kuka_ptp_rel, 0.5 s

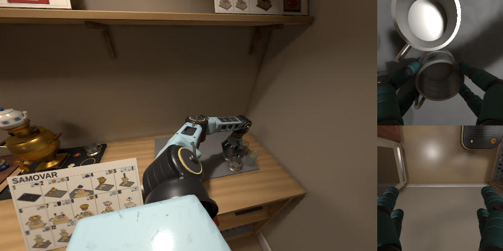R joints 25 128 -16 103 -54 95 90, 331 -478 1208, 0 0 -100, 0 100 0, 112, tips 19 -66 131, 19 66 131, -19 66 131, -19 -66 131. L joints 47 65 -54 57 -105 84 158, 438 570 859, -12 2 -99, -98 18 12, 51, tips 19 33 131, 19 -34 131, -19 -34 131, -19 33 131. Torso joints 742. Base. Head 78 36. Camera 71 86 1458, 17 79 -59, 98 -21 0

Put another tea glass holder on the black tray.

R: PTP_REL {A1 0.09, A2 0.01, A3 -0.07, A4 0.03, A5 0.00, A6 0.00, A7 -0.02}
L: PTP_REL {A1 1.72, A2 2.50, A3 0.84, A4 3.57, A5 0.42, A6 3.50, A7 1.14}
L: GRIP(35.1)
L: SET_thumb({thumb_x -0.5, thumb_y -0.1, thumb_z -0.1})
L: SET_index({index_x 0.0, index_y 2.1, index_z -0.7})
L: SET_middle({middle_x 0.0, middle_y 1.6, middle_z -0.5})
L: SET_ring({ring_x 0.0, ring_y -1.1, ring_z -0.5})
